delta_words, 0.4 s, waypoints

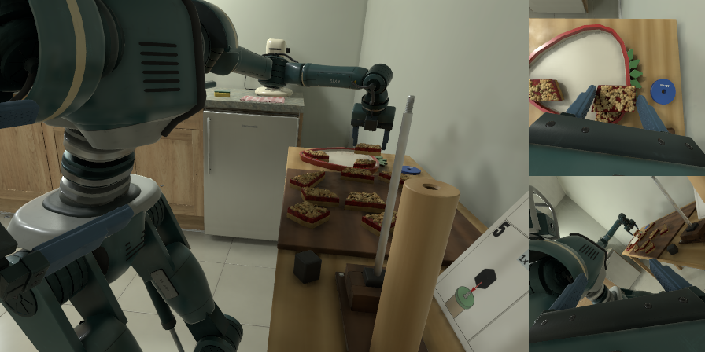R -153 93 257, 43 0 90, 72 60 -34, 110. L 325 236 979, 16 90 40, 93 0 -37, 71. Base. Camera 314, 2 34 94, 100 -5 0

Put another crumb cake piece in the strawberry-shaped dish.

R right 0 L left 4 down 4 away 21 tipaway 1 ccw 2 close 4 B500500500
